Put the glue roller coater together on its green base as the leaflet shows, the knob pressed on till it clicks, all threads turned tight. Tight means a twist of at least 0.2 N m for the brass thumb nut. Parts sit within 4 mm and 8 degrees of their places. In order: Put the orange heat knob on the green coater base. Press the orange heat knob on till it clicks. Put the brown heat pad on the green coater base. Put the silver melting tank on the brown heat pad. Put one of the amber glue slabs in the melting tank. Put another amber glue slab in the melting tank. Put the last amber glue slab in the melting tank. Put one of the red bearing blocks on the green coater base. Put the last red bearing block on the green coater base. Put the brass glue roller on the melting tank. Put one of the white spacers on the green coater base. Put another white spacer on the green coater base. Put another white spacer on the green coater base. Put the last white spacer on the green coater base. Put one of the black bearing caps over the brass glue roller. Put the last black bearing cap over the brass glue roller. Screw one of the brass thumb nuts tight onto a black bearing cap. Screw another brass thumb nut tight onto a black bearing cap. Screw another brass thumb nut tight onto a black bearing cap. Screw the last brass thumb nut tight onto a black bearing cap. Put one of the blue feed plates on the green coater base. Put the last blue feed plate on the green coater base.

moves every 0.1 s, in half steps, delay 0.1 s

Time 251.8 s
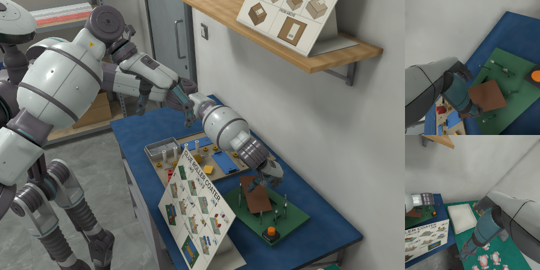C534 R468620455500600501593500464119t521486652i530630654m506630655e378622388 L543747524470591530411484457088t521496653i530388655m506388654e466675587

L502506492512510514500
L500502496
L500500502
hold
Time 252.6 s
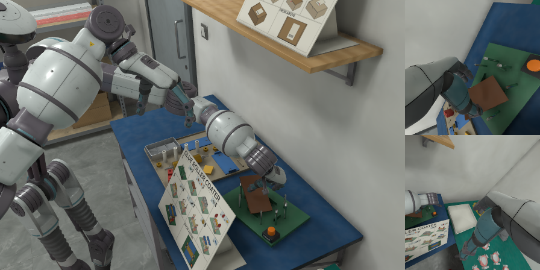C534 R468620455500600501593500464119t521486652i530630654m506630655e378622388 L544749523463584540410478463088t521496653i530388655m506388654e466674578

L494514506e500500512
L488528512498502498500e498508522
L486536516
L486530516
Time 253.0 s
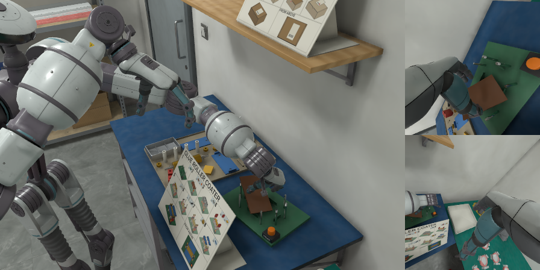C534 R468620455500600501593500464119t521486652i530630654m506630655e378622387 L542752524464584540409478463088t521496653i530388655m506388654e466675580

L488526514
L492522508
L494514504
L496512506
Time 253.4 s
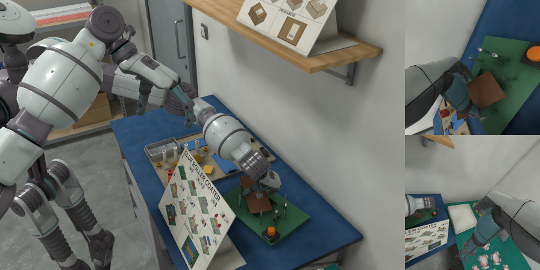C534 R468620455500600501593500464119t521486652i530630654m506630655e378622388 L540758527464585539409478464088t521496653i530388655m506388654e464678584

L496508506
L498504502
hold
hold
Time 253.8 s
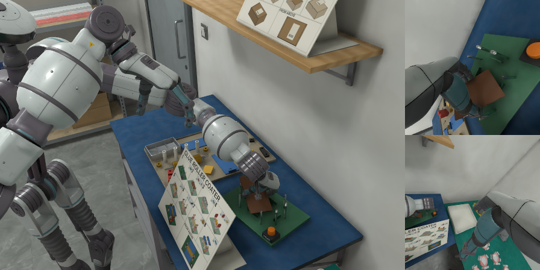C534 R468620455500600501593500464119t521486652i530630654m506630655e378622388 L539759528464585539409479464088t521496653i530388655m506388654e464679585

hold
L502502502500502500500i500501499
hold
L502502504
L502502502
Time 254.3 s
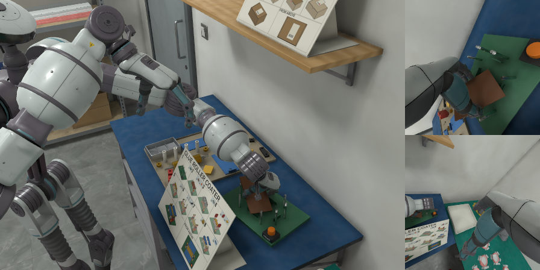C534 R468620455500600501593500464119t521486652i530630654m506630655e378622388 L539759528465585540409479465088t521496653i530389654m506388654e464679585

L500504502
Li500499501
hold
Lt501499500
hold
L500504502500500500500t501498500i500501500m500501500
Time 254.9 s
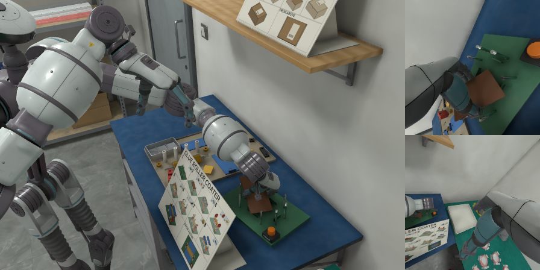C534 R468620455500600501593500464119t521486652i530630654m506630655e378622388 L540760528465585540409479465088t521496653i530388655m506388654e464679585

Lt500495500i500503500m500502500
hold
Lt500494500i500503500m500503500
Lt501493500i500504500
Lt501492500i500505500m500504500
Lt501491500i500506500m500505500
Lt501490500i500507500m500506500
L498504502t500489500i500507500m500506500
Lt500490500i500506500m500506500
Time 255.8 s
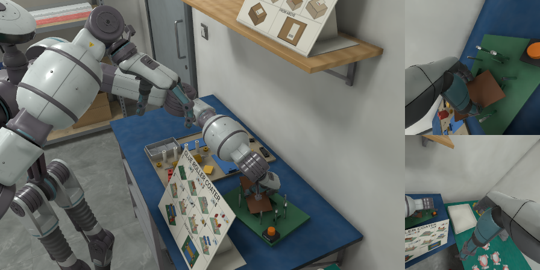C534 R468620455500600501593500464119t521486652i530630654m506630655e378622388 L540760528465585540409479465076t522489653i529395655m506391654e464679585

Lt500490500
Lt500489500i500506500m500507500
Lt501488500i500507500
Lt501487500i500508500
Lt501486499m500508499
hold
L498500502t501484499i500510500
L498494500
L500484500t501482499i500511499m500509499
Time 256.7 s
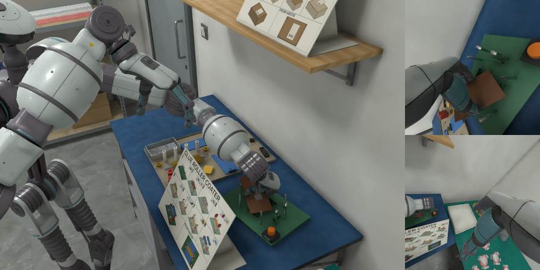C534 R468620455500600501593500464119t521486652i530630654m506630655e378622388 L540759528465585540409479465074t522488653i529396655m506392655e464679585

L502474498498498498500t501481498
L502472498494494492500t501480498i500512499m500509499
L500476500490490486500t501478498m500510499
L500480500488486484500
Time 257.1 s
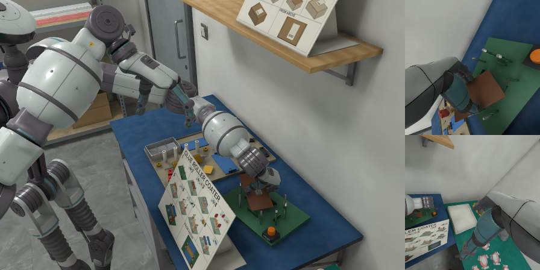C534 R468620455500600501593500464119t521486652i530630654m506630655e378622388 L540755528467587536409482463074t522489653i530396655m506392655e465678587

L502482500486486484500e500496534
L502486498486486484500e500498532
L502488498486486484500e498502530
L502490494486486484500
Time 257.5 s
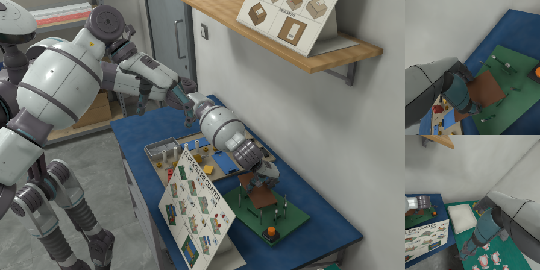C534 R468620455500600501593500464119t521486652i530630654m506630655e378622388 L541751527476594524412489455074t522489654i530396655m506392655e464678595

L504486494486486482500
L502488496486486482500
L500490496486486484500
L504488496486488484500
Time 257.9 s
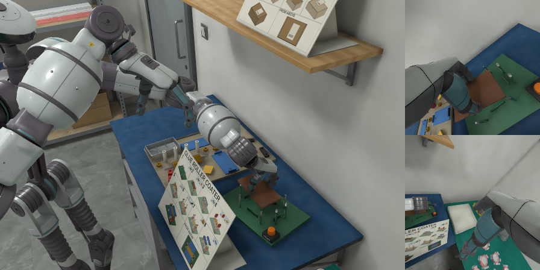C534 R468620455500600501593500464119t521486652i530630654m506630655e378622387 L542749525488599512416496446074t522489654i530396655m506392655e463679600

L504488494488488484500
L502492494488488486500
L502492494490490488500
L502494496
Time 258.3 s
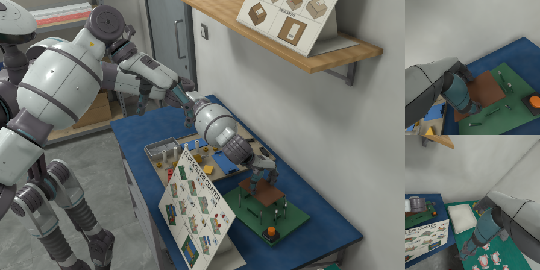C534 R468620455500600501593500464119t521486652i530630654m506630655e378622388 L543747524499600502421500439074t522489654i530396655m506392655e462681604

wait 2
L500500500500500500500
L500500500
hold
L500502502
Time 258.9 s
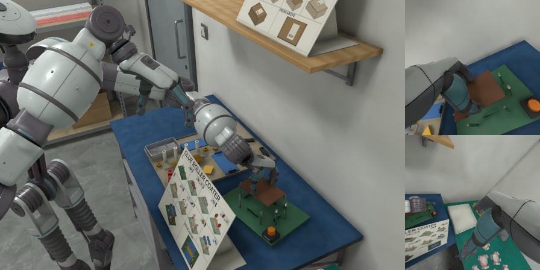C534 R468620455500600501593500464119t521486652i530630654m506630655e378622387 L544746523500600501421501438074t522489654i530396655m506392655e462681605

L502514502
L506530500500502500500e498504494
L504546500e496510492
L502552500e494518490
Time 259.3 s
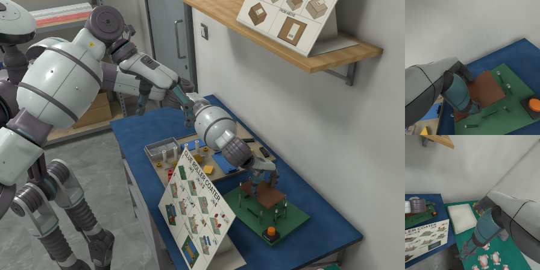C534 R468620455500600501593500464119t521486652i530630654m506630655e378622388 L544751523500600501421501439074t522489654i530396655m506392655e461682604

L500558500e494524490
L500552498
L500542500
L498530500
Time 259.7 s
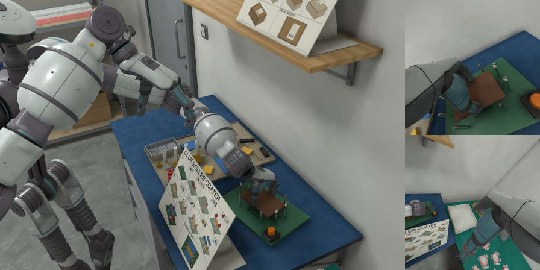C534 R468620455500600501593500464119t521486652i530630654m506630655e378622387 L544763523500600501421501439074t522489654i530396655m506392655e460687602

L500516500
L500506500
hold
hold
hold
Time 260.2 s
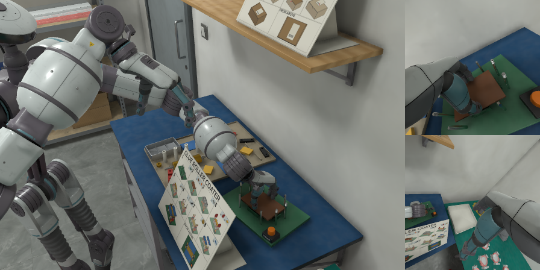C534 R468620455500600501593500464119t521486652i530630654m506630655e378622388 L544766523500600501421501439074t522489654i530396655m506392655e459689601

L500502500
L500508500
L498512500
L498512500
L500510500
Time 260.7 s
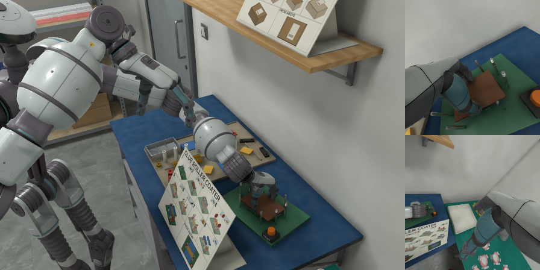C534 R468620455500600501593500464119t521486652i530630654m506630655e378622388 L544767523500600501421501439074t522489654i530396655m506392655e459689601

L500500500
hold
hold
hold
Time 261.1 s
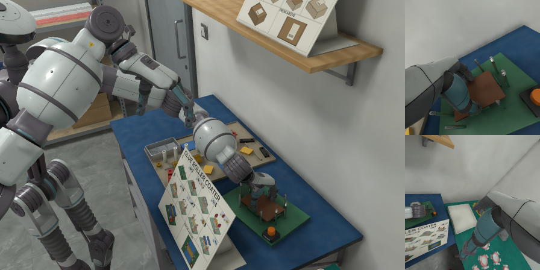C534 R468620455500600501593500464119t521486652i530630654m506630655e378622387 L544768523500600500421500439074t521489653i530396655m506392655e459690601

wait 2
Li500513499
Lt501481499i500511500m500509499
Lt501492500i500503500m500504500
Lt500502500i500496500m500499500
Lt500506500i500494500m500498500
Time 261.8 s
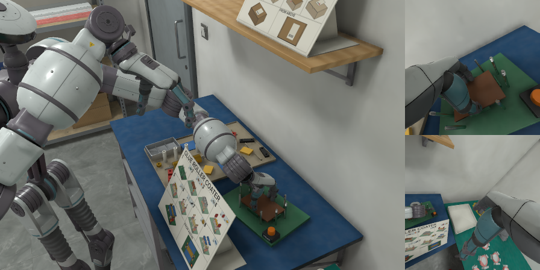C534 R468620455500600501593500464119t521486652i530630654m506630655e378622388 L544768523500600501421501439074t521489654i530396655m506392655e459690601

Lt500507500i500494500
Lt500505500
Lt500501500m500498500
hold
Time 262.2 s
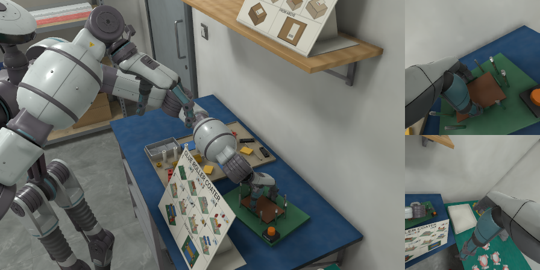C534 R468620455500600501593500464119t521486652i530630654m506630655e378622387 L544768523501600501421501439084t521495654i530390655m506391655e459690601

hold
Lm500498500
L500486500
L500466500
L502450500
L500444500m500501500
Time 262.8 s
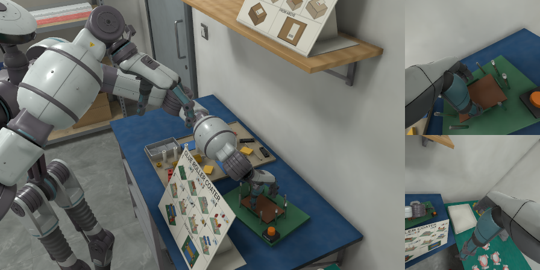C534 R468620455500600501593500464119t521486652i530630654m506630655e378622387 L544763523501600501421501439085t521494654i530390655m506389655e459689601

L500444502
L500450500e510474508
L500460500
L500466498
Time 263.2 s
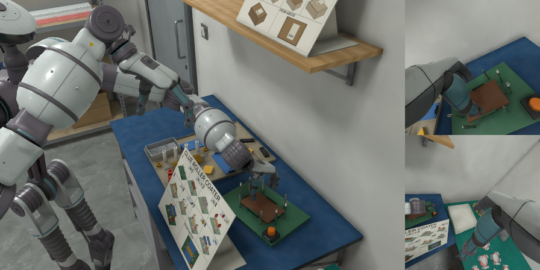C534 R468620455500600501593500464119t521486652i530630654m506630655e378622388 L544752523501600501421501439084t521494654i530390655m506390655e461684604

L500472500
L500480500
L502488500
hold
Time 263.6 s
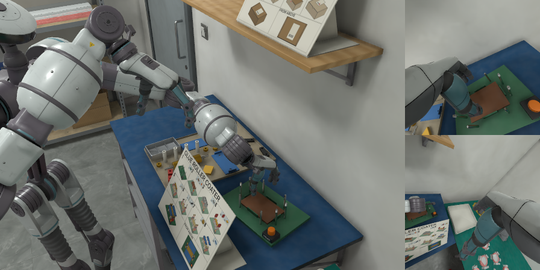C534 R468620455500600501593500464119t521486652i530630654m506630655e378622388 L544746523501600501421501439084t521494654i530390655m506390655e462682605

L500498500
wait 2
L496500504t500502500i500498500m500498500
L482498518502506500500t500505500i500495500m500495500
L462494538502514500500t500508500i500492500m500491500
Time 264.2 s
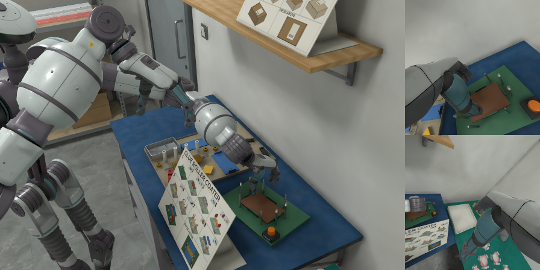C534 R468620455500600501593500464119t521486652i530630654m506630655e378622388 L544746523500600501421501439085t521495654i530389655m506390655e462681605

L440488560500522500500t500510500i500490500m500490500e477488604
L423484577498528500500t500510500i500490500m500490500e467480630
L411482587498534502500e455474642
L405486589500538502500e445468644
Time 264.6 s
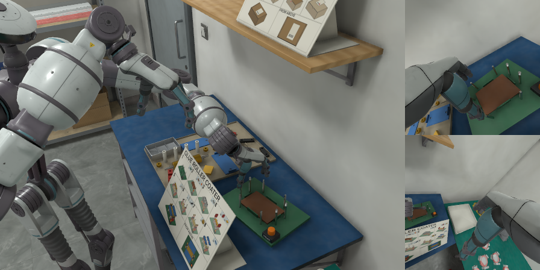C534 R468620455500600501593500464119t521486652i530630654m506630655e378622387 L532744535502600501412502452109t521507654i530376655m505378655e457679625

L407484589500542502500e435458642
L407486589500544504500e425450639
L405488589500544504500e415444633
L405490591500546502500e407436627
